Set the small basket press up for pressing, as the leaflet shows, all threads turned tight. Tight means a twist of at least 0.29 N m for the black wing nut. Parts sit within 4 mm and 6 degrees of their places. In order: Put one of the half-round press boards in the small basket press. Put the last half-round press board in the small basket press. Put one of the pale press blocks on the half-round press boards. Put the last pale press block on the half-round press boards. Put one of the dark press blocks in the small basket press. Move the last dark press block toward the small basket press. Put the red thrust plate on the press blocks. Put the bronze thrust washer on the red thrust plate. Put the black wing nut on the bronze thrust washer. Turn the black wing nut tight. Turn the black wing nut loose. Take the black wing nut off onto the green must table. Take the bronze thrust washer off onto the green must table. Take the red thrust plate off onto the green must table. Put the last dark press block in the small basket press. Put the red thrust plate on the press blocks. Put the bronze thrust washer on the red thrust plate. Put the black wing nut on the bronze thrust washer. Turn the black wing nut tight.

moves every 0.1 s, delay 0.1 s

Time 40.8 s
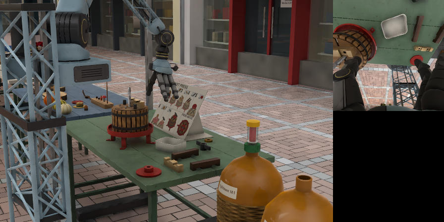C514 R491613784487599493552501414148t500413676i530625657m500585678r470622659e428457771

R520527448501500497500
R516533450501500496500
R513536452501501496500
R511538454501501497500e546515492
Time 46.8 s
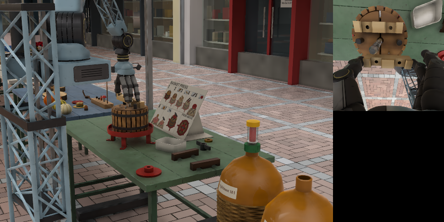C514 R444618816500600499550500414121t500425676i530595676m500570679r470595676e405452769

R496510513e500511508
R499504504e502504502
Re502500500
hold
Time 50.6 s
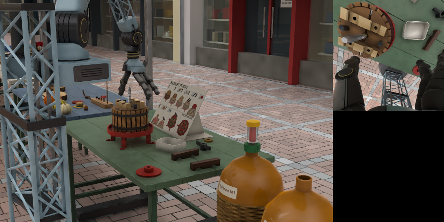C514 R464610795500600501583500444152t500408676i530624657m500590678r470625657e430438754

R538501459499482500500
R536505462500483500500
R536509464500484500500e538503485
R537513465499485500500
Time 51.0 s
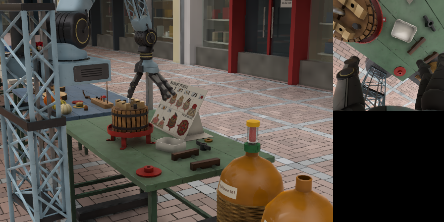C514 R480611777500600501595500469152t500407676i530625657m500590678r470625657e448436745

R535519467499486500500
R536523468500487500500e543516490
R537528468500487500500e546521490
R538533469500488500500e551526488
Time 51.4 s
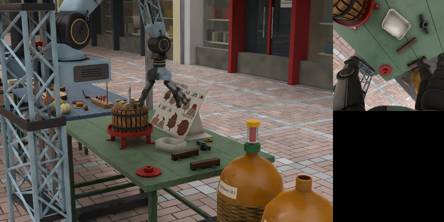C514 R496620763500600500600500490152t500407676i530625657m500590678r470625657e467443741

R538537469500488500500e553531486
R540539469500488500500e553534483
R540539468501487500500e551534479
R541536467501485500500e548533474
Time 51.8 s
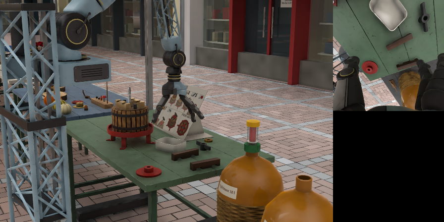C514 R513636750500600500600500510152t500407676i530625657m500590678r470625657e490458734

R543533464500484500500
R544530463500484499500
R540529465501485499500
R536528469501487499500
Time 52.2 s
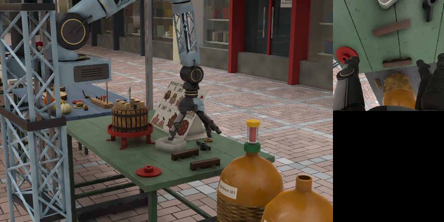C514 R532650734500600500594501534152t500407676i530625657m500590678r470625657e508471720

R529524476500490499500
R520518485500494500500
R510511493500497500500
R503504497
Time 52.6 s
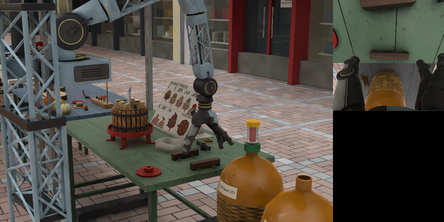C514 R543660725499600500589501546152t500407676i530625657m500590678r470625657e516480712

hold
R499499500500500499500
R500500500
hold
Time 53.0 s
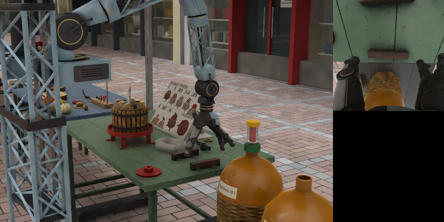C514 R543660725500600500589500546152t500407676i530625657m500590678r470625657e516480713

R500505500
R500513500m500499500
R500521500t500504500m500496500
R499524500t500504501i500500501m500495502r500499501
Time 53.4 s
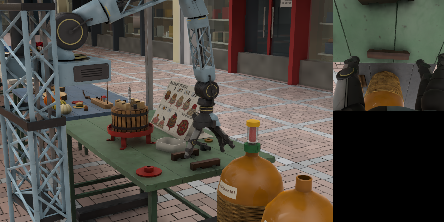C514 R543663725500600500589500546152t500407676i530625657m500590678r470625657e517483713

R499522499t500512504i500495504m500481505r500495504
R500519499t500501500i500500501m500499500r500501500
R500513500t500504501i500499501m500494501r500500501
Rt500512503i500495504m500482503r500495504
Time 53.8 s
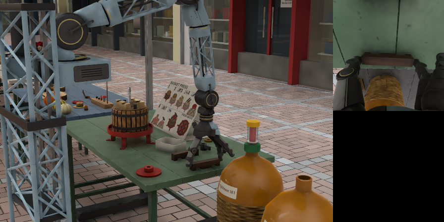C514 R543673725500600500589500546144t500413677i530623658m500581680r470623658e520493715

Rt500518504i500492506m500471504r500493506
Rt500521505i500492506m500467504r500490508
Rt500523505i500492506m500461504r500494504
Rt500524505i500492505m500460504r500496503
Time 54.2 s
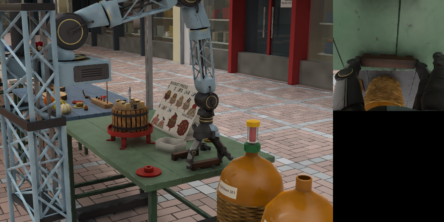C514 R543674725500600500589500546139t500417678i530615664m500579681r470612667e520493715

Rt500526504i500492505m500458502r500499501
Ri500492505r500501499
Ri500492505
Ri500492504m500457503r500499500
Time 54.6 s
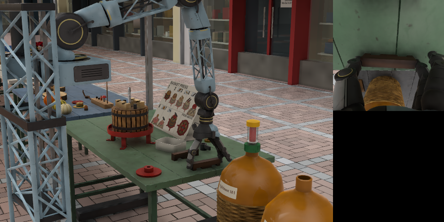C514 R543674725500600500589500546138t500418678i530607670m500579680r470608670e520493715

R500497500t500524504i500491504r500496502
R499488500i500493503r500494503
R498476503500499500500r500494504
R494464510500494500500r500494503
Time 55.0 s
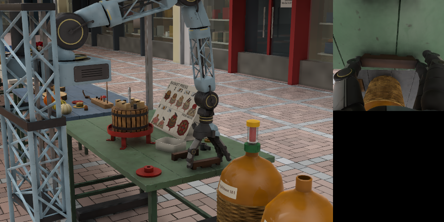C514 R543670725500600500589500547137t500418678i530596675m500579680r470603672e519488714

R488457518500489500500
R482454527500484500500
R479455534500480501500r500498501
R478458539500477501500r500497501
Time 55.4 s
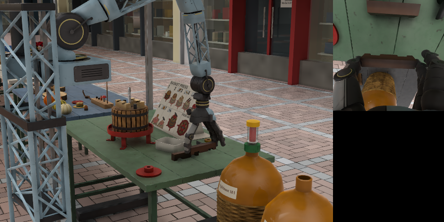C514 R537652734501600501578499563137t500418678i530595676m500579680r470598675e509470719

R477461541499475501500
R476464544499474500500
R477466547500473500500
R477469549500471501500
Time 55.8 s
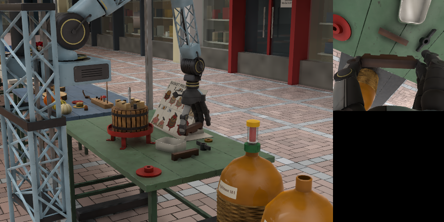C514 R528637750501600500553500585137t500418678i530595676m500579680r470595676e499460724

R478472549500471501500
R478474551500472501500
R477476552500472501500
R477477552500472500500
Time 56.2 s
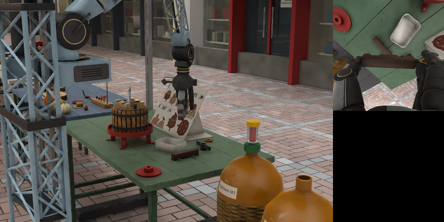C514 R517623774500600500507500600137t500418678i530595676m500579680r470595676e489452729

R476478553501473500500
R473480552501474500500
R472482551500475501500
R470482551500475501500
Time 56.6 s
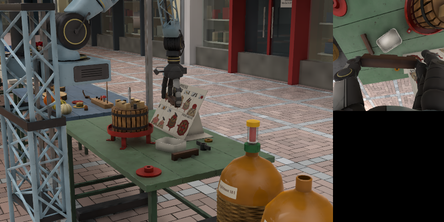C514 R506614797500600500466500594137t500418678i530595676m500579680r470595676e483452735

R468483550501474500500
R465484548501474500500
R462485546500473500500
R459487544500472500500
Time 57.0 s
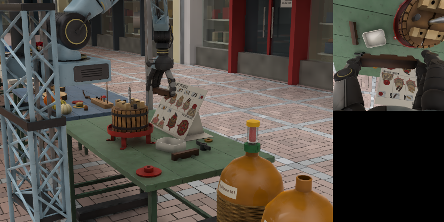C514 R491607818500600500432500574137t500418678i530595676m500579680r470595676e479454742

R456489541501470500500e493511517
R454493535501468500500
R455497528500466501500
R455503520500465501500
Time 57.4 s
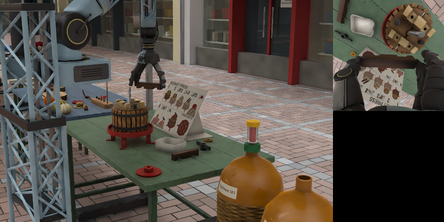C514 R472603835500600500406500534137t500418678i530595676m500579680r470595676e476459750

R458509511501466500500
R462516499501466500500
R468519492500467501500
R475521487500471501500
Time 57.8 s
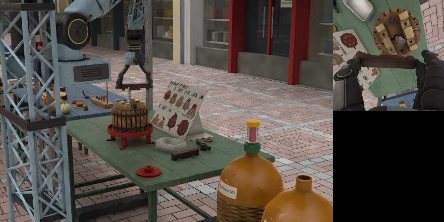C514 R456607839501600500401501489137t500418678i530595676m500579680r470595676e474462754

R483520485501477501500
R488514486501484500500
R493510489500490500500
R497505495500495500500
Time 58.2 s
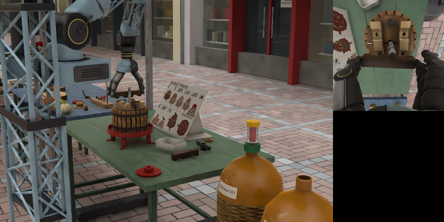C514 R447615833500600500412501452137t500418678i530595676m500579680r470595676e475466755

hold
hold
hold
R500504499
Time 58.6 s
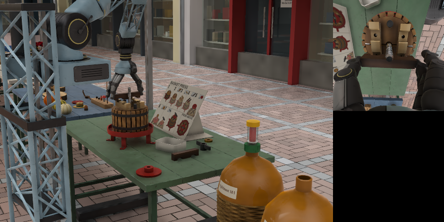C514 R447616832500600500413501450137t500418678i530595676m500579680r470595676e475466755

R500508498
R500510498
R500509499
R500509500
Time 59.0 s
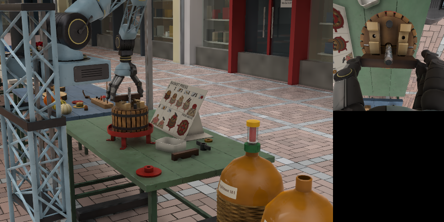C514 R447620831500600500413500450137t500418678i530595676m500579680r470595676e475468757

R500509500
R500506499
R500502499
hold
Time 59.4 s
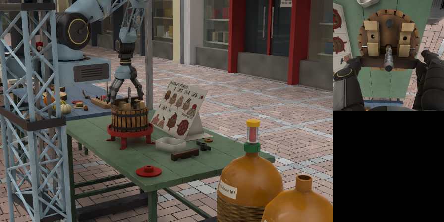C514 R447623831500600500413500450137t500418678i530595676m500579680r470595676e475470758

hold
Rt500512503m500478504
Rt500499500m500500501
Rm500501500
hold
Rt500500501m500499500
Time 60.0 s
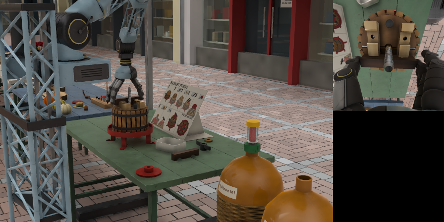C514 R447623831500600500413500450143t500416677i530595676m500582680r470595676e475470758

Rt500499501i500502499m500500501r500502499
R500500500
hold
Rm500499500
R500495500t500498499i500528482m500502499r500528482
R500486500t500503500i500524486m500495501r500523486
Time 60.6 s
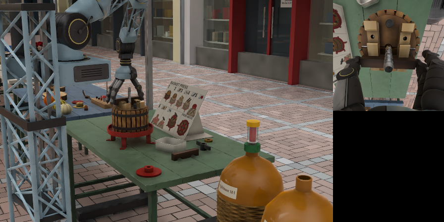C514 R447622831500600500413500450145t500414678i530603672m500583680r470604672e475469758

R502482497t500508502i500510495m500487503r500509494
R505486494t500496498i500508493m500504498r500507494
R513491486t500490498m500512497r500506495
R521493475t500489497i500507494m500516495r500508494e515488478
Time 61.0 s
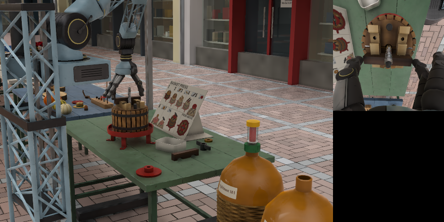C514 R449616828500600500413501450149t500412677i530621660m500584680r470619662e476464753

R529494464t500495499m500507498r500505495
R536497456m500501500
R540500454500499500500r500505496
R541502453
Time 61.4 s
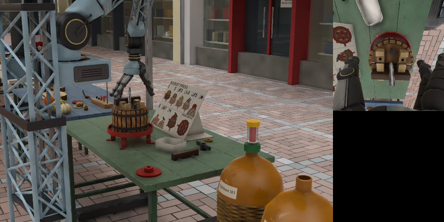C514 R464615811501600501414501450152t500407676i530625657m500592678r470621660e485457740

R541505453
R541508454499499501500r500501499
R542511456
R542515456e524504470
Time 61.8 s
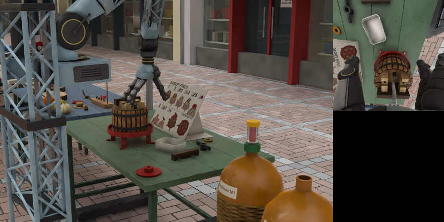C514 R482618791500600501414500448152t500407676i530625657m500591678r470625657e494455725

R541519457500499500500e523508473
R541523460e522512476
R540528463500499499500e522517480
R539532466499499499500e523522484
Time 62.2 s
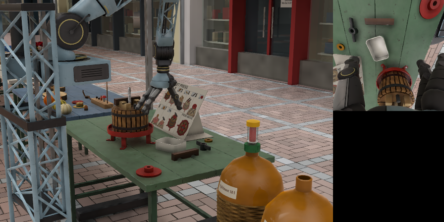C514 R500628773500600501415500447152t500407676i530625657m500591678r470625657e504460714

R537539470499498500500e523528490
R534545475500498500500e523534495
R530547481
R526545485500499499500
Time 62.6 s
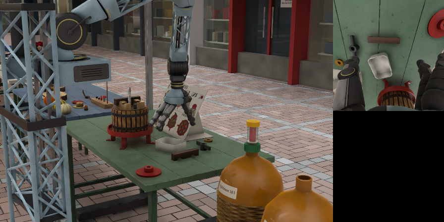C514 R515647762499600500417500445152t500407676i530625657m500591678r470625657e515475710

R520539490
R513529495
R507517498
hold
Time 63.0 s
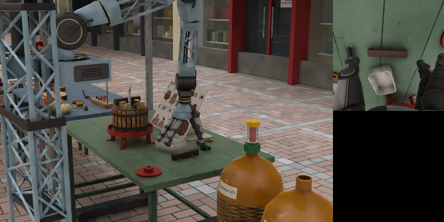C514 R522660759500600500417500444152t500407676i530625657m500591678r470625657e519487712

hold
R500499500500499500500
hold
R500500500500500500500
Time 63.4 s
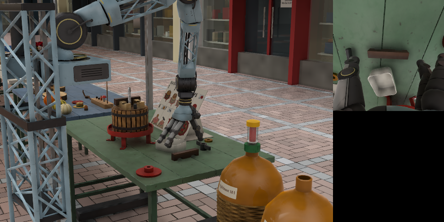C514 R522660759500600500417500444152t500407676i530625657m500591678r470625657e519487712

R500504500
R500512500
R500520500t500504500m500496500
R499524500t500503501m500495502
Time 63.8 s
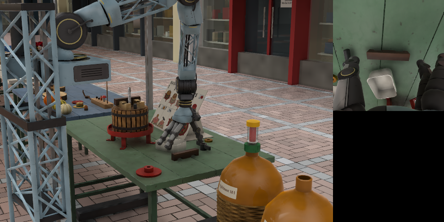C514 R522665759500600500417500444152t500408676i530625657m500590678r470625657e520491714

R499523499t500510504i500496503m500483505r500496504
R500519499t500501499i500500499m500499499r500500499
R500513500t500502501i500500499m500497501r500499500
Rt500510503i500497503m500483504r500496503
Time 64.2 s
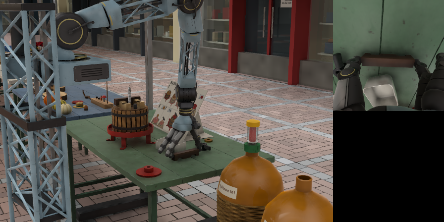C514 R522673759500600500417500444147t500413677i530623658m500583680r470623658e520497717

Rt500524505m500463505r500494505
R501499500t500526505i500492506m500461503r500492506
Rt500525505i500492506m500461503r500492506
Ri500492506m500460503r500492505
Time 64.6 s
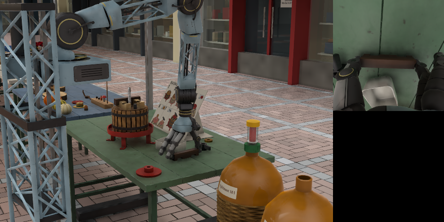C514 R522674759500600500417500444139t500417678i530617663m500579681r470616664e520498718

Ri500492505r500492505
Ri500492505r500492505
Ri500492505m500459503r500493504
Ri500492505r500493504
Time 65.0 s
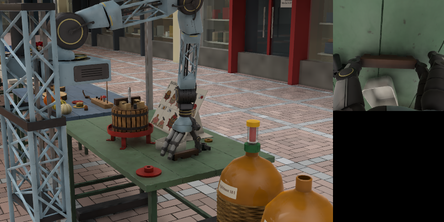C514 R522674759500600500417500444139t500417679i530607669m500579681r470606670e520498718

Ri500492505r500493504
R499493500i500492504
R499482500r500494503
R495468503e496474490
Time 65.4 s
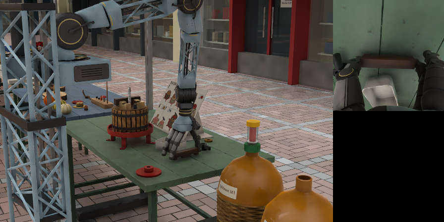C514 R522670759500600500417500444138t500417678i530597675m500579681r470598674e520494717

R487455508i500498501r500496502e491464491
R478448515e486457494
R472446519
R468448522
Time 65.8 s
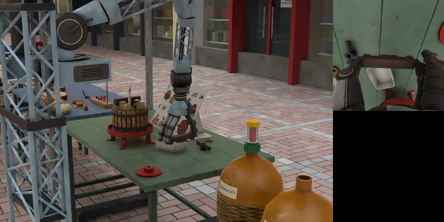C514 R513649765500600500417501444138t500417678i530595676m500578681r470595676e514476715

R465450524500501501500
R462453526
R461456528
R459460531499501500500
